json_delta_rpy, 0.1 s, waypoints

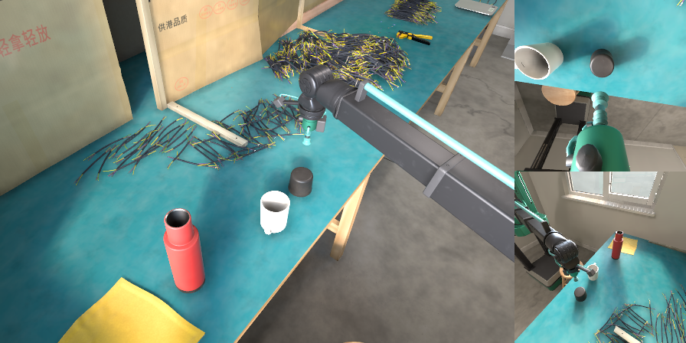R 939 -233 195, 0 0 -100, 42 -91 0, 40. Camera 582 483 860, 42 -57 -71, -79 -61 2

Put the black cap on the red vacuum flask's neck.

{"arm": {"position": {"x": 0.3, "y": -3.8, "z": -62.8}, "rotation": {"roll": -0.1, "pitch": -0.1, "yaw": 4.6}}}
